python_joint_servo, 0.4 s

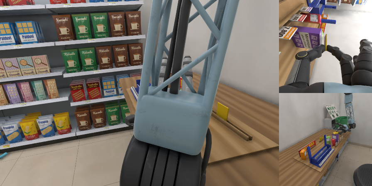R joints 32 96 -9 96 -76 -95 -11, 587 -110 938, 71 69 -11, 5 10 99, 0, tips 0 -11 175, 30 112 167, 0 10 177, -30 111 167. Torso joints 876. Camera 303 -426 1126, 44 83 -36, 87 -49 -7
arm.servo_j([0.563, 1.675, -0.157, 1.674, -1.334, -1.667, -0.199])
arm.gripper.move(0.000)
arm.move_thumb(0.000, -0.011, 0.175)
arm.move_index(0.030, 0.112, 0.167)
arm.move_middle(0.000, 0.010, 0.177)
arm.move_ring(-0.030, 0.111, 0.167)
torso.move(0.876)

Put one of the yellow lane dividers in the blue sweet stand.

arm.servo_j([0.503, 1.486, -0.062, 1.880, -1.162, -1.487, 0.092])
arm.move_thumb(0.000, 0.007, 0.166)
arm.move_index(0.030, 0.100, 0.174)
arm.move_middle(0.000, -0.020, 0.161)
arm.move_ring(-0.030, 0.098, 0.174)
